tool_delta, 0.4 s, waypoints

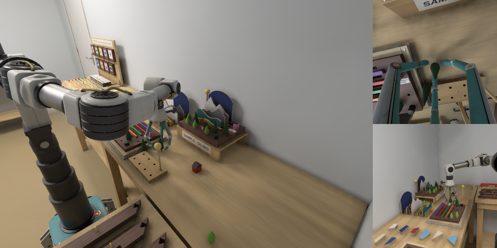R -133 526 741, 0 100 0, -3 0 -100, 38, tips 0 -26 199, 22 12 200, -22 13 199. Base. Camera 554, -1 48 88, 100 2 0

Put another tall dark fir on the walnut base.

R500500500500500500490t500505500i494496500m504498500 B500500500
